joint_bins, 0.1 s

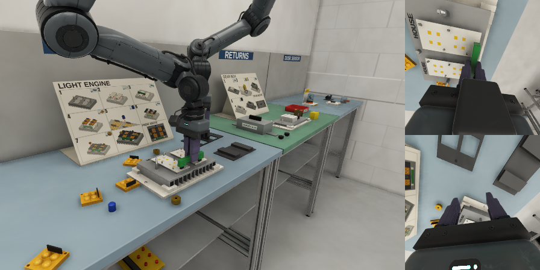R joints 47 41 -97 104 -59 -38 17, 292 -183 115, 0 0 -100, -81 -59 0, 61. L joints 33 12 -101 94 -66 -57 75, 148 -3 80, 0 0 -100, -100 0 0, 12. Torso joints 743. Base. Camera -316 488 381, 62 -72 -32, -74 -67 5

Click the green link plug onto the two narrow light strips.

128 128 128 128 128 128 128 165 128 128 127 126 130 129 126 1 128 128 128 128
